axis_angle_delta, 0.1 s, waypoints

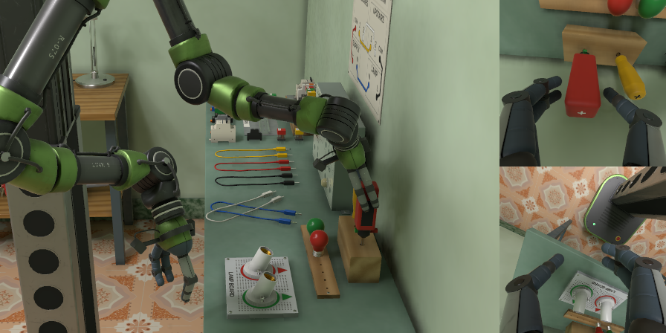R 161 -244 115, 0 0 -100, -57 82 0, 56, tips 0 -37 145, 12 36 146, -12 36 147. L 581 -33 199, 38 -1 -92, 4 100 0, 62, tips 0 40 145, 12 -39 147, -12 -39 147. Base. Camera 227 -1395 906, 6 91 -42, 100 -6 1

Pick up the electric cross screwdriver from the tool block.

right position: -0.1 0.1 0.0; rotation: -0.68 0.29 0.67 0.2; gripper: 5.7; thumb: 0.0 0.0 0.0; index: 0.0 0.0 0.0; middle: 0.0 0.0 0.0
left position: 0.0 0.0 0.1; gripper: 6.2; thumb: 0.0 0.0 0.0; index: 0.0 0.0 0.0; middle: 0.0 0.1 0.0
base: 0.0 0.0 0.0
